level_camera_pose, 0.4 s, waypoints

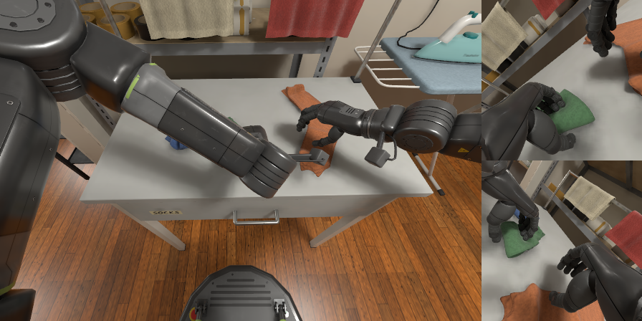R 181 374 344, -28 92 28, -66 -39 65, 40, tips 15 19 125, 21 74 125, 4 75 125, -13 75 122, -27 77 109. L 35 410 308, -4 97 25, 12 25 -96, 51, tips 15 -14 124, 21 -80 125, 4 -80 125, -13 -81 122, -28 -83 110. Base. Head 0 46. Camera 1253, 0 82 57, 100 0 0
R545594336472592528434461565040t500500500i500500500m500500500r500500500l500500500 L509602327496597525512525404051t500500500i500500500m500500500r500500500l500500500 B500500500 E500500

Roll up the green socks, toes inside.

Rt500500499r500501500 L509602328496597525512525404038t500494500i500507500m500507500r500507500l500505500
